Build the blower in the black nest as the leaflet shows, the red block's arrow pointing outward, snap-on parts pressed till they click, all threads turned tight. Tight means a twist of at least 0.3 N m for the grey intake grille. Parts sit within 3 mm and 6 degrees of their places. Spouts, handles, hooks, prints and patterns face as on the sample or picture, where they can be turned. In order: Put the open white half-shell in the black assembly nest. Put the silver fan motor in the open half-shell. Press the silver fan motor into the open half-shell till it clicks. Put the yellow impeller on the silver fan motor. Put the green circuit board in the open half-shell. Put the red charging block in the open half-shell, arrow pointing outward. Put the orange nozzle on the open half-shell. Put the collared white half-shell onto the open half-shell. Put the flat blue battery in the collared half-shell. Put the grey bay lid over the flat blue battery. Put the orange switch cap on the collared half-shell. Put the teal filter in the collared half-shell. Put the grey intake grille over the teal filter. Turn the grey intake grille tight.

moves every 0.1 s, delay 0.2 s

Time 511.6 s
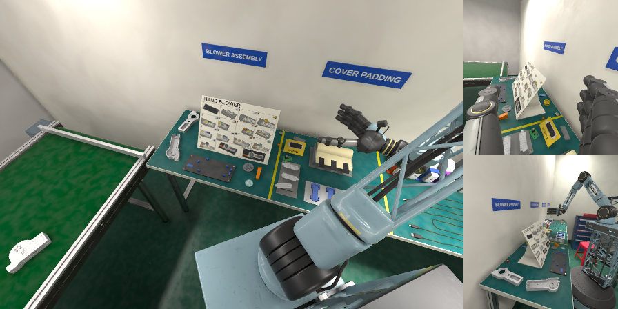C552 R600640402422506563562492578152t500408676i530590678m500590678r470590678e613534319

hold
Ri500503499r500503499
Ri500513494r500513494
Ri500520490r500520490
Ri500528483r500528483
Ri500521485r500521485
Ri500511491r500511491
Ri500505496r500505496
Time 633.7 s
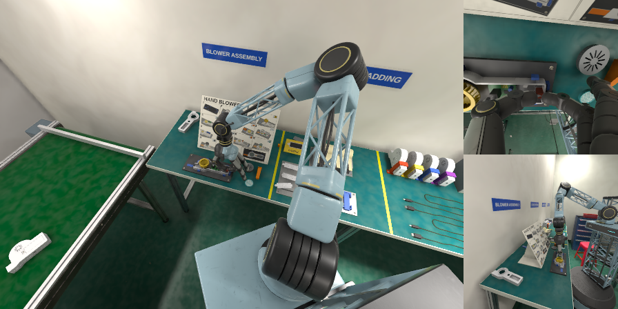C552 R493717399504598479596491475006t500482658i530595676m500512660r470595676e577576388

hold
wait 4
Rt500505497m500493496
Rt500501499m500498499
Rt500499500m500501500
hold
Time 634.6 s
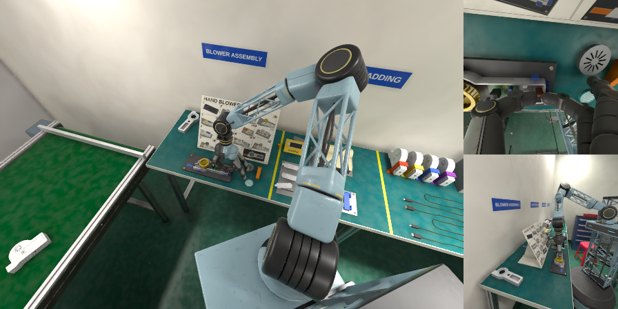C552 R493717399504598479596491475006t500482658i530595676m500512660r470595676e577576388

Rt500498500m500502500
Rt500498500
Rt500497500m500504500
Rt500499500m500504500
Rm500504500
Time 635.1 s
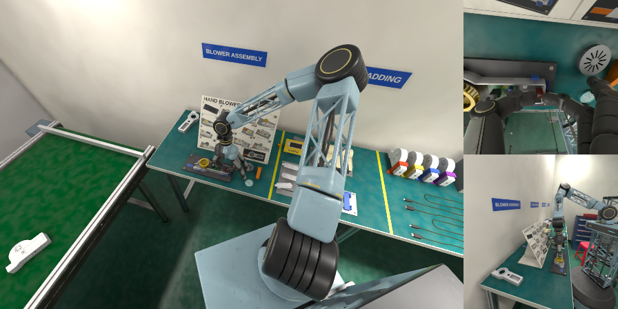C552 R493717399504598479596491475009t500480658i530595676m500513660r470595676e577576388

hold
R500499500i500508496m500502500r500508496
R500497500i500519490r500517491
R500492500t500501500i500520488r500517490
R500485499i500518488r500516489
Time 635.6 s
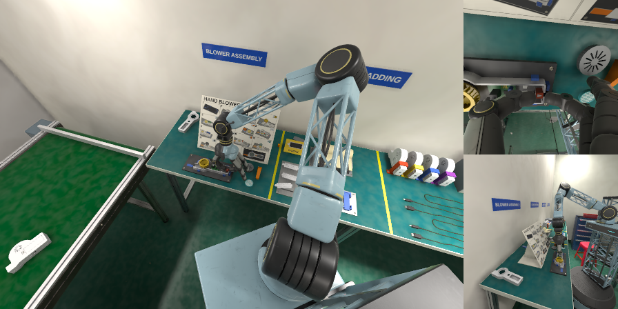C552 R493716399504598479596491475015t500480658i530604672m500518660r470603673e577576387

R502479499501500500500i500512491r500514489
R510477500502500500500i500508493r500511492
R521479501504500499500r500507495
R538484501505500499500i500502498
R550489500506500499500i500503497r500501499
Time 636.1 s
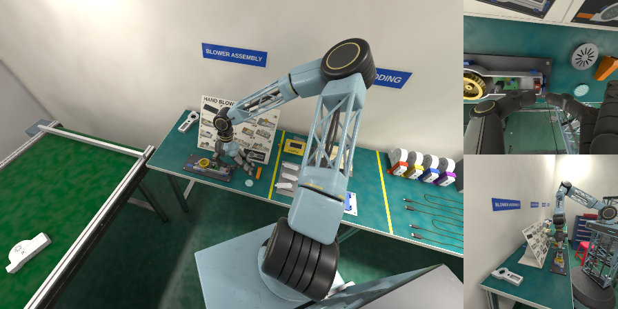C552 R496708399504598481596491475014t500480658i530622660m500518660r470623658e581567381

R558491500507499499500i500503497
R557492501507499499500i500503497
R554492501507500498500i500503497e528480465
R547496501506500498500i500503497m500499500e523484470
R533503500504500499500
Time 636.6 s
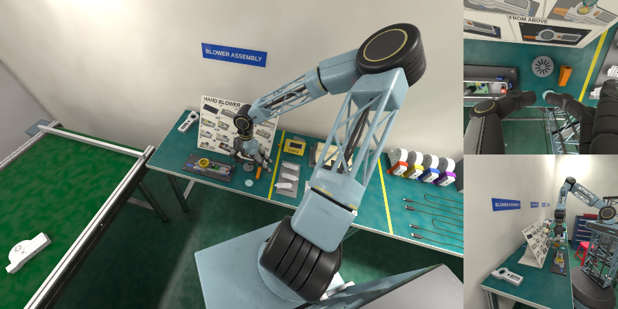C552 R524702400506600494596493474014t500480658i530619662m500518660r470623659e596555364

R517509500502500499500i500503497
R506511500
R502509500
R501505500
hold
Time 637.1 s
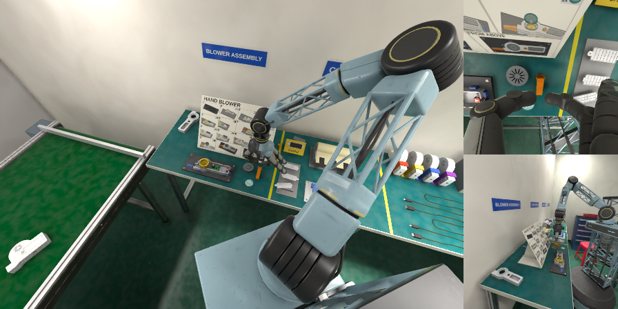C552 R534705400507600498596493474013t500480658i530616665m500517660r470623659e600554361

Ri500506495
hold
R500501500t500498500m500503500
R500506499t500495500i500505496m500505500
R500512498501500500500i500505496
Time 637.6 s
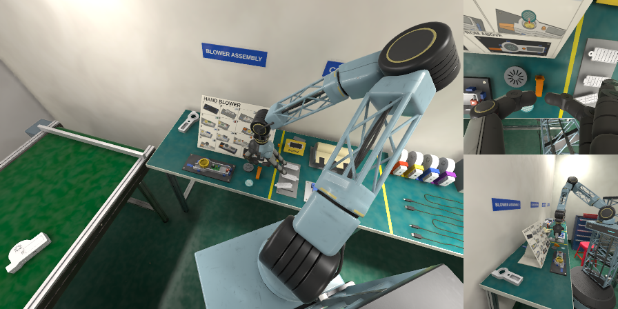C552 R534706400507600498596493474013t500480658i530618663m500517660r470623659e600554361

R501518498t500497500i500505496
R501519499i500504496
R501518499
R501515499i500503497
R501512500
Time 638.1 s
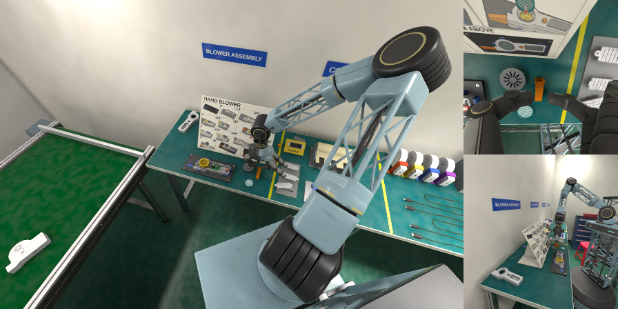C552 R534714400507600498596493474023t500476658i530622660m500522660r470623659e600559366

R501509500
R500505500i500504496
Ri500504496
hold
Ri500503497
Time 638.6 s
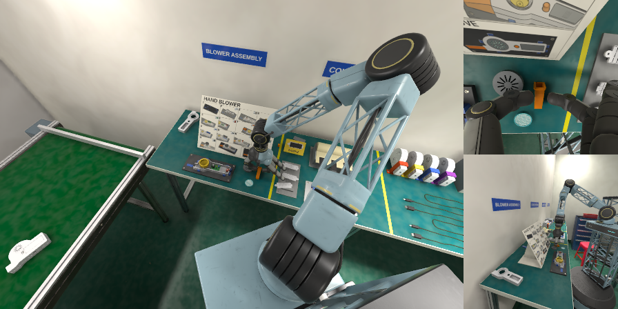C552 R534718400507600499596493474023t500476658i530622659m500522660r470623659e599562368

Rt500503500m500498500
Rt500505500m500495500
Rt500505500
Rt500504500m500495500
Rt500503500m500495500
Rt500503500m500495500
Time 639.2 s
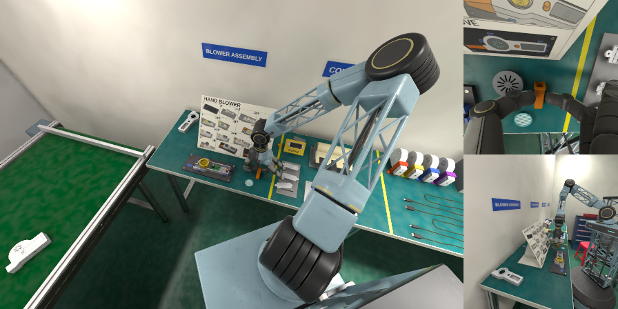C552 R534718400507600499596493474012t500481658i530621660m500516660r470623659e599562368

Rt500504500m500499500
Rt500501498i500503497m500497498r500501499
Rt500501498i500501499m500495497r500499501
Rt500502498i500499500m500493497r500498502
Ri500499501r500497502
Rt500504498i500499501r500497503
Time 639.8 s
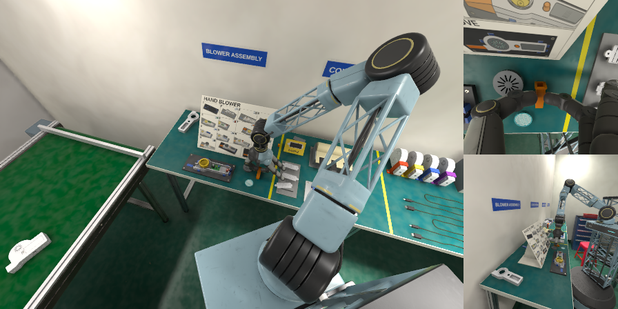C552 R535718400507600499596493474010t500482658i530620661m500514660r470622660e599562368

Ri500499501m500493497r500496503
Ri500495503m500494497r500492506
Ri500493505
Ri500494504r500492505
Ri500492505r500492505
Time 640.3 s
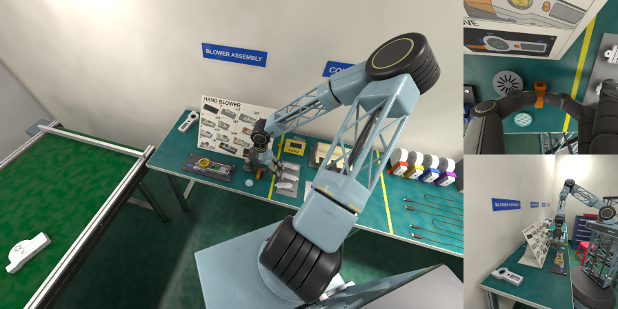C552 R535718400507600499596493474009t500482658i530614666m500514660r470614666e599562368

Ri500492505r500492505
Ri500493504r500492505
Ri500494503r500493504
hold
R500497500i500496502
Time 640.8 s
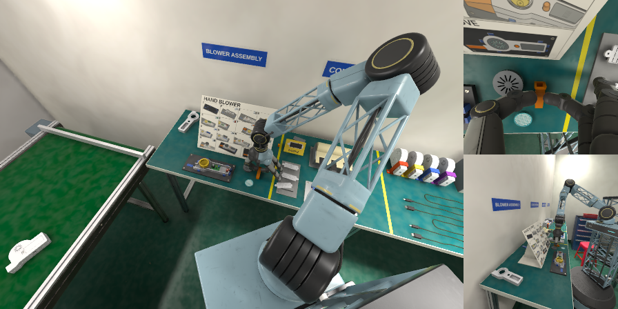C552 R535718400507600499596493474009t500482658i530602673m500514660r470601674e599562368

R499492500500501500500i500495502r500498501
R499484500500502500500
R495476500500505500500e501485488
R486469501500512501500i500498501r500499500
R473468503500519501500m500493497
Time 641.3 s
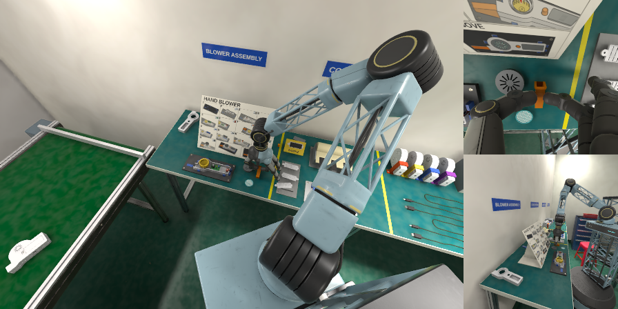C552 R534713400507600499596493472009t500482658i530596676m500514660r470598675e599557365

R458472504501525501500t500505498m500492496r500499500
R448479505501528501500t500506497m500491495r500497501
R444484505500528501500m500489495
R444488505500527501500t500507496m500488493
R443491505500526501500t500508496m500487493
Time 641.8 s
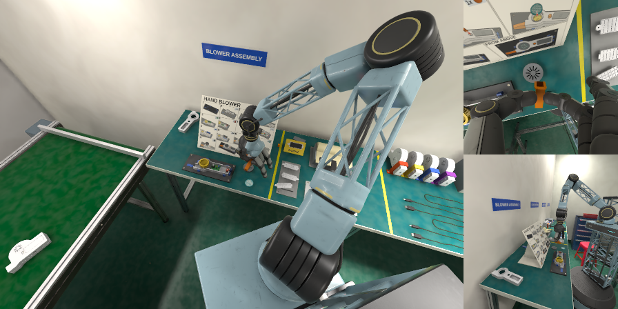C552 R516700401505600498578495438009t500482658i530595676m500514660r470596676e585549367

R442493505500525501500
R442494505500525501500
R443496506500525501500e460504517
R443498505500526501500
R443500505499526501500
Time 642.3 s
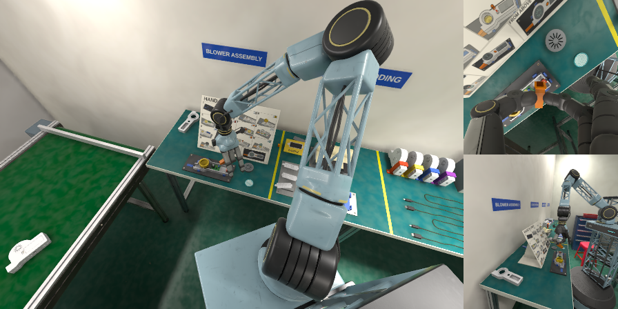C552 R484695403503600495538495408009t500482658i530595676m500514660r470595676e563549375

R443502505499526501500
R444506505500527501500
R447512505500527500500
R453517504499524500500
R468521503499518501500
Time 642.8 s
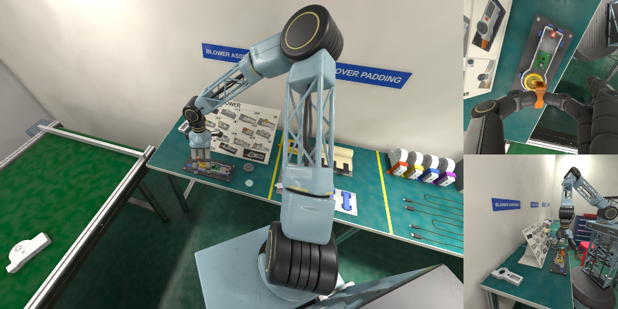C552 R458697405500600493495493400009t500482658i530595676m500514660r470595676e539554382

R483521502500511501500
R494517501501505501500
R498511500501502500500
R500505500t500507496m500489494
Rt500504498i500499500m500493496r500499501
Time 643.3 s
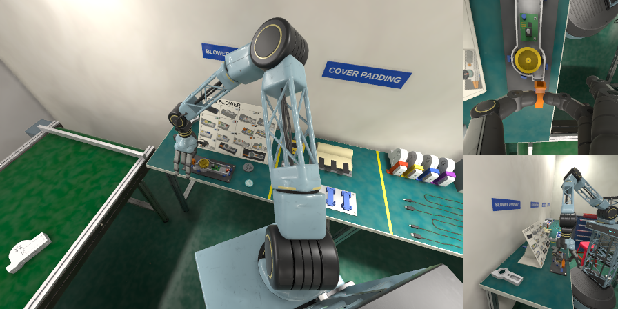C552 R446707406498600492472492404009t500482658i530595676m500514660r470595676e529560386

Rm500494497r500499500
hold
R501500500499500501500i500501500
R501501501495500502500r500501500
R501502503492500502500
R501503504490500503500m500493496
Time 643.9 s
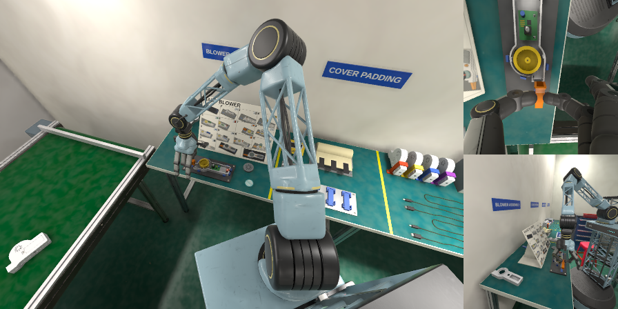C552 R446708406498600492472492404009t500482658i530594676m500514660r470594676e530561387

R501502504490500503500
R501503503490500503500
R501503503490499503500
R500503503490499503500
R501502504491500502500
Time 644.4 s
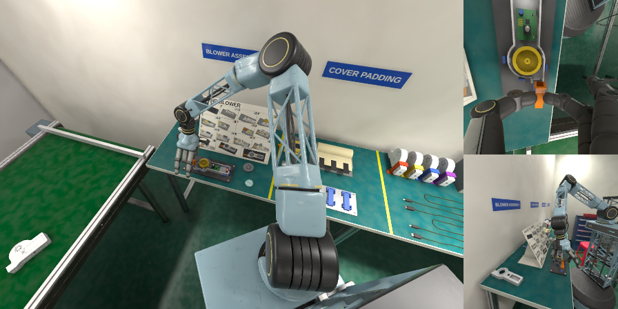C552 R446709407493596473473472408009t500482658i530595676m500514660r470595676e539574393

R501503502
R500504500
R499504499
R500503500
R500502502501500500500
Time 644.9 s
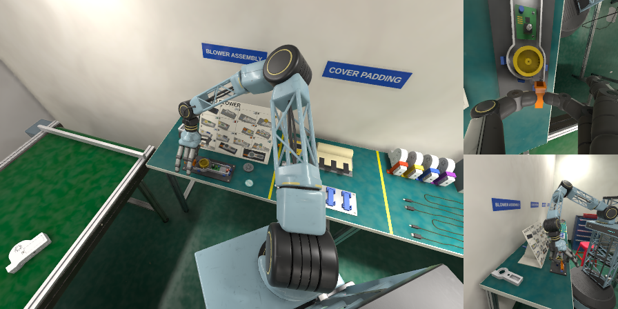C552 R446710408492594466474465410009t500482658i530595676m500514660r470595676e541580396

R501501502503500499500
R500500500507500498500
R499500498510500497500
R499499496512500497500
R499500497512500497500
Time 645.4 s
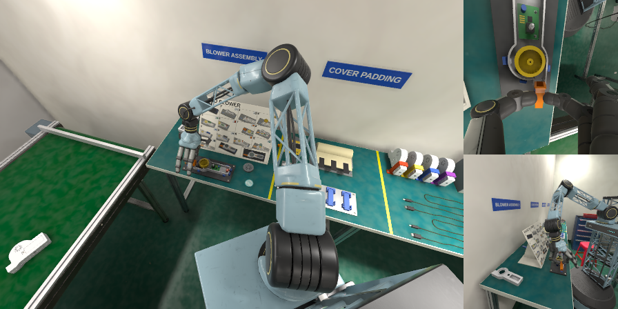C552 R446711409494596473473473408009t500481658i530595676m500514660r470594677e538575394

R499501497510500497500m500492496
R499502497508500497500t500505497m500492495
R499502497507500497500t500504498m500494497
R500502498506500498500
R499503498
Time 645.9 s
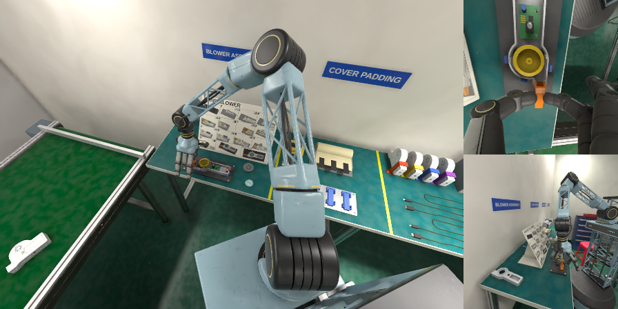C552 R446712408498599489472489405009t500481658i530595676m500514660r470594677e528565388

R500505499
R500505500
R500505499
R500505499501500500500
R500505500
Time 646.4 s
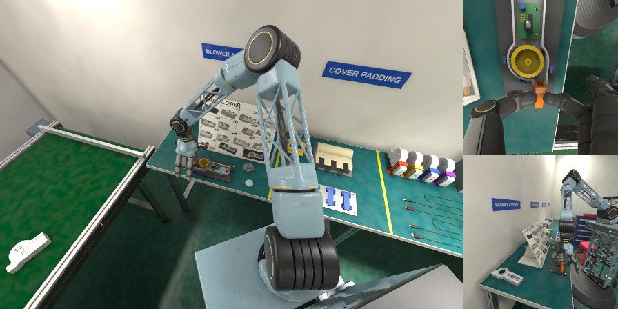C552 R446714407499600493472493404009t500481658i530595676m500514660r470594677e526564388

R500503500m500493496
Rt500505498m500492496
Rt500506497m500490495
Rm500489494
Rt500507496m500487493
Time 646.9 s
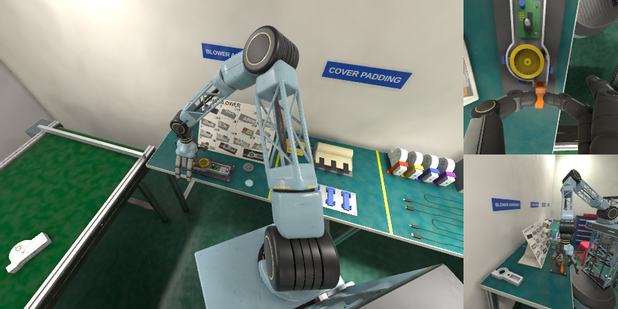C552 R445715407499600494472494404009t500482658i530595676m500514660r470594677e525564388

Rt500508496m500486493
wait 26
R500500500
hold
hold
hold
Rt500506497m500490494
Rt500502499m500496498
Rt500499500m500501500
hold
Rt500498500
Rm500502500
Rt500496500m500504500
Rt500497500i500505497m500505500r500506497
Rt500499500i500517491r500517491
Ri500520488m500502500r500520489
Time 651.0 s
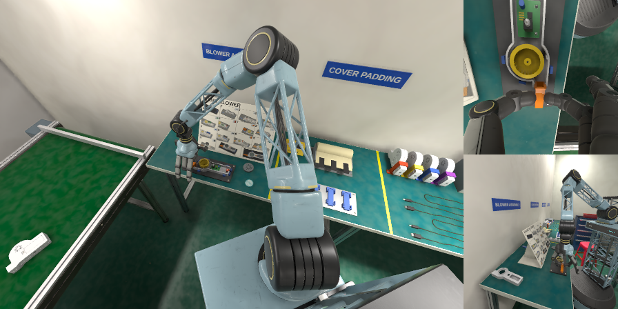C552 R446715407499600493472494404016t500478658i530595676m500518660r470595676e525564388

R500499500i500516490r500518489
R500495500i500514489r500512491
R500490499i500510492
R501486499i500508494r500505496
R500486500r500505496
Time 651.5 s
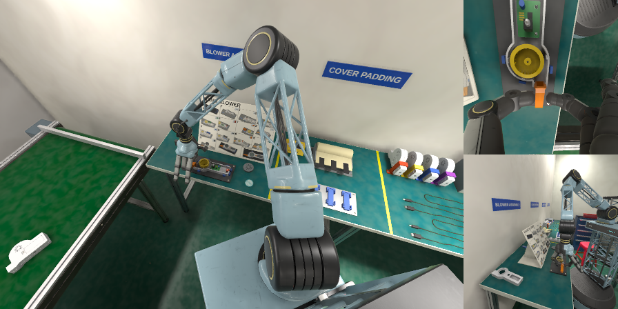C552 R446714407499600493472494404018t500478658i530619662m500520660r470618663e526563387

R500491500r500505496
hold
Rr500502498
R500500500
Rr500501499
